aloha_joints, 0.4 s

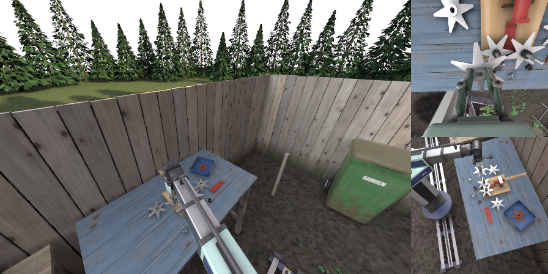R joints -47 96 101 100 0 -97 -14, 499 479 160, 0 0 -100, 87 -49 -1, 27. Torso joints 663. Base. Camera 43 192 840, 85 21 -48, 24 -97 0
[-0.816, 1.684, 0.101, 0.100, 0.006, -1.685, -0.241, 0.28, 0.663, 0.000, 0.000, 0.000]

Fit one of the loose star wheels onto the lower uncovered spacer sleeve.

[-0.742, 1.679, 0.112, 0.111, 0.001, -1.678, -0.315, 0.00, 0.663, 0.000, 0.000, 0.000]
